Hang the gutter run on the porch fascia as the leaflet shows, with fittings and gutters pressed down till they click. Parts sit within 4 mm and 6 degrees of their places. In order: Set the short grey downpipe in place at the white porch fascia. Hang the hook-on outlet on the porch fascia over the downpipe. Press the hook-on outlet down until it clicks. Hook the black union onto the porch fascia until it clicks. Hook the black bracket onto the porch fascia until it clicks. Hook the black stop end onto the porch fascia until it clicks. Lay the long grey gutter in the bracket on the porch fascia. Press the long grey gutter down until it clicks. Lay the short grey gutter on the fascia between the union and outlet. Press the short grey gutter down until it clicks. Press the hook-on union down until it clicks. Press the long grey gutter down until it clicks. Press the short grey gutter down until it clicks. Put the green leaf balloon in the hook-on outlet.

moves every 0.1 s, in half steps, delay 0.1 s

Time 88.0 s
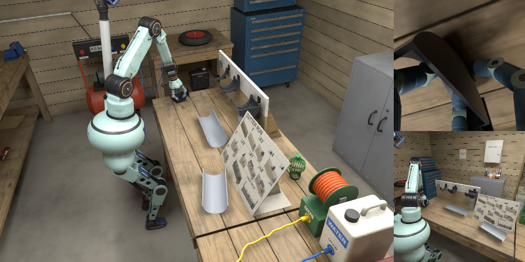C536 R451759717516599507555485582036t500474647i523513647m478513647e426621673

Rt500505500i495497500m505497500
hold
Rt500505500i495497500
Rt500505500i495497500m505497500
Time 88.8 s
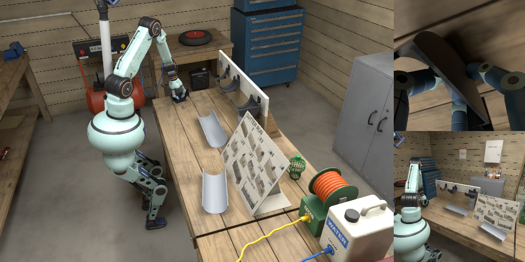C536 R451759717516598507555485582014t500484647i513507647m487508647e426621673

Rt500505500i495497500m505497500
Rt500505500i494497500m505497500
Rt500505500i499499499m501499499
Rt500506500m501500499
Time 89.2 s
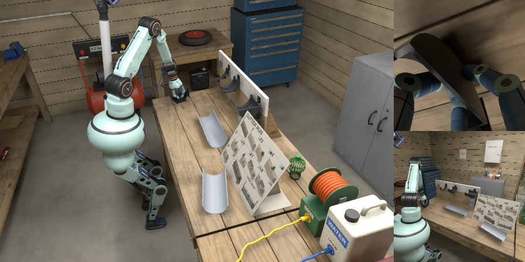C536 R451759717516598507555485582006t500489648i510506648m490505648e426621673

Rt500507499
Rt500508495i487492493m511494494
Rt500520486i469482477m528484479
Rt500530474i458475457m538478461
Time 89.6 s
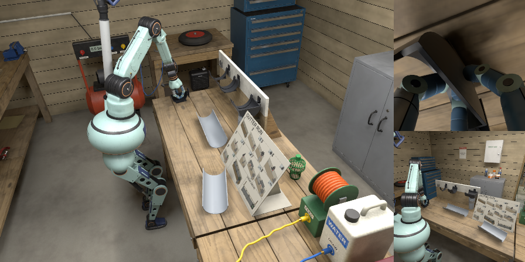C536 R451759717516599507555485582001t500493646i509506647m493502645e426621673

R500496500t500533472i458475452m539480457
R500474500t500532473i459475454m539480457
R503450499
R519430501i461474455
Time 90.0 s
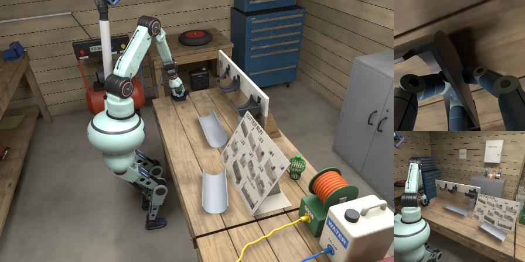C536 R452754717516598508555485582000t500494645i507506646m493501645e424618670

R537420506500502500500
R555420511500506500500
R567426512500508500500
R571432513500506500500
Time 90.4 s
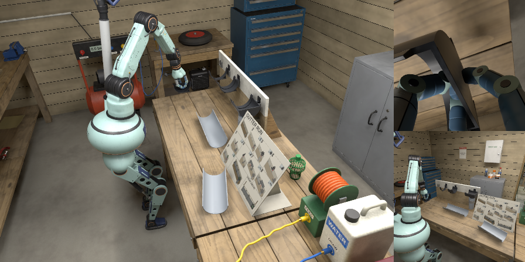C536 R462737719516598507557485580000t500494645i507506646m493501645e424611663

R573430514501506498500
R573430514501508498500
R573430514500508500500
R573432514500506500500
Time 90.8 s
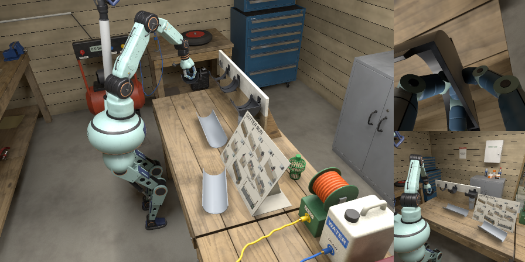C536 R478722722516598507561485577000t500494645i507506646m493501645e426611660

R574432512501506498500
R573432511499508497500
R571430513499508497500
R570432514501506498500
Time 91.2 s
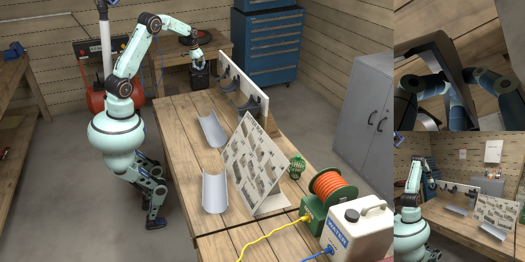C536 R494707725517598506565484574000t500494645i507506646m493501645e430614660

R570434512501506498500
R558446508501506498500
R542460507
R524478504
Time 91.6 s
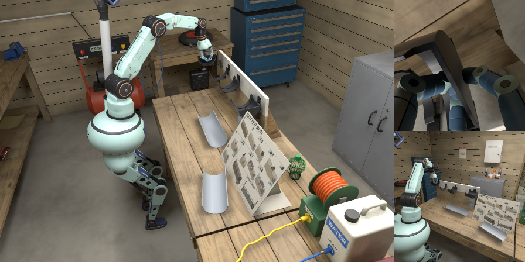C536 R507695727518598506568483571000t500494645i507506646m493501645e435619662

hold
hold
hold
R507514529498490499500
